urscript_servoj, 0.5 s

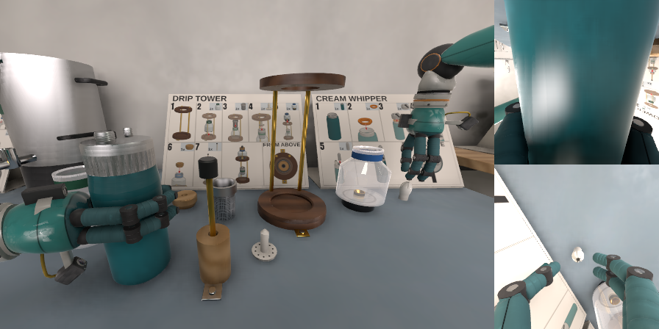R joints 86 80 -74 68 99 -79 -141, 551 -488 78, 0 1 -100, -85 53 1, 48, tips 0 -33 145, 12 32 146, -12 32 146. L joints 89 68 -113 112 73 45 -96, 458 60 100, 36 -93 -1, 93 36 1, 33, tips 0 27 144, 12 -23 145, -12 -23 145. Torso joints 428. Base. Head -10 17. Camera 194 -16 227, 94 -17 -30, -17 -98 0
servoj([1.5065, 1.3980, -1.2856, 1.1877, 1.7258, -1.3871, -2.4562]) # right
rq_move(159) # right
set_thumb([0.000, -0.033, 0.145]) # right
set_index([0.012, 0.032, 0.146]) # right
set_middle([-0.012, 0.032, 0.146]) # right
servoj([1.5546, 1.1924, -1.9802, 1.9578, 1.2727, 0.7855, -1.6802]) # left
rq_move(189) # left
set_thumb([0.000, 0.027, 0.144]) # left
set_index([0.012, -0.023, 0.145]) # left
set_middle([-0.012, -0.023, 0.145]) # left
set_torso([0.428])
set_base([0.000, 0.000, 0.0000])
set_head([-0.1755, 0.3013])

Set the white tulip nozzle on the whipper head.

servoj([1.4452, 1.3555, -1.2857, 1.1567, 1.7115, -1.3218, -2.4635]) # right
rq_move(158) # right
rq_move(219) # left
set_thumb([0.000, 0.002, 0.134]) # left
set_index([0.012, -0.016, 0.144]) # left
set_middle([-0.012, -0.014, 0.143]) # left
set_head([-0.1767, 0.3010])
